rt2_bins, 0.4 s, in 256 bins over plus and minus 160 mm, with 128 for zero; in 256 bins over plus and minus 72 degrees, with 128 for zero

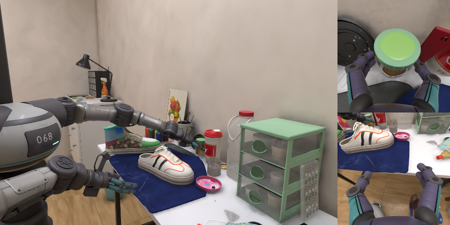R 334 23 101, 52 74 -42, 82 -57 -1, 72, tips 0 -42 96, 8 41 97, -8 41 97. L 480 523 39, 73 41 -55, 49 -87 0, 60, tips 0 36 96, 8 -35 97, -8 -35 97. Camera 581 -461 388, -25 95 -18, 97 25 0

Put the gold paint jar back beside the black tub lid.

0 128 128 128 128 128 128 35 128 128 128 128 128 128 128 128 128 105 104 161 128 126 124 70 128 128 128 128 128 128 128 128 128
